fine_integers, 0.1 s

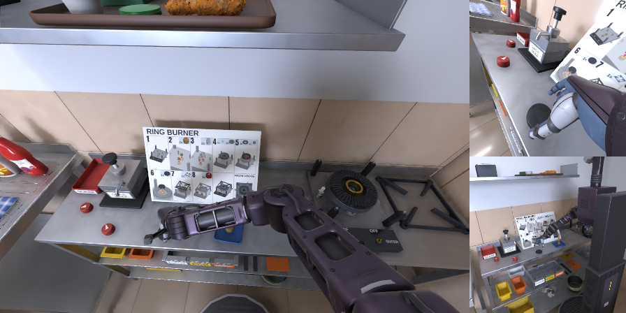R 358 262 53, -18 31 -93, 87 50 0, 49, tips 13 -3 105, 13 82 105, 5 36 62, -9 34 55, -18 33 50. Base. Camera 130 4 676, 67 4 -74, 5 -100 0
35764,26189,5287,-14084,-24338,-2590,4916,1301,-286,10463,1264,8150,10516,532,3630,6198,-856,3382,5528,-1774,3258,4963,0,0,0

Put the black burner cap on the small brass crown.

35883,26087,5262,-14127,-24314,-2618,4864,1305,-290,10464,1265,8145,10519,533,3666,6181,-860,3386,5546,-1737,3261,4960,-3,16,0
